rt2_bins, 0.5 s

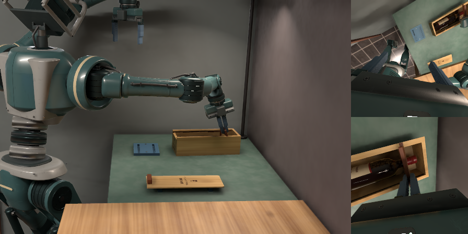R 564 -460 939, 20 -22 -95, 63 -72 30, 6. L 347 -123 1295, 0 0 -100, 0 -100 0, 110. Base. Camera -1060 -1216 1486, 82 50 -27, 53 -85 3

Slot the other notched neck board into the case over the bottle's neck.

0 130 126 125 158 155 131 255 128 128 128 128 128 128 0 128 128 128
